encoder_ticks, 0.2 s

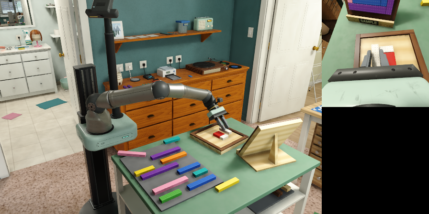R joints -41 71 58 71 71 -79 108, 432 624 67, 74 8 -67, 12 -99 0, 23. Torso joints 537. Base. Camera 1395 -387 783, -79 47 -40, 52 86 -2
1586,2858,2712,2854,2858,1154,3280,23,537,0,0,2048

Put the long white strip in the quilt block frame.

1587,2858,2711,2856,2857,1155,3282,12,537,0,0,2048
